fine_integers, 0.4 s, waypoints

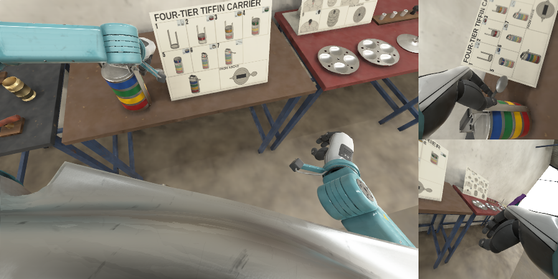R 386 -240 132, 41 3 -91, 82 -45 35, 13, tips 15 33 124, 21 61 125, 5 60 125. L 497 315 193, 6 36 -93, -100 -4 -8, 0, tips 15 -37 125, 16 -56 126, 6 -44 70. Base. Camera 104 15 618, 43 10 -90, 23 -97 0
38644,-24030,13184,24611,15253,5570,1291,1498,3261,12433,2119,6070,12523,452,6033,12497,49677,31548,19344,-20414,19411,2946,0,1529,-3682,12467,1614,-5590,12582,633,-4377,6956,0,0,0

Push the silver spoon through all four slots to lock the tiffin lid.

38674,-23973,13104,24612,15250,5572,1285,1495,3272,12432,2121,6076,12522,454,5975,12493,49584,31937,19344,-20408,19408,2948,0,1503,-4207,12369,1637,-5165,12509,627,-4374,7028,-9,-54,2
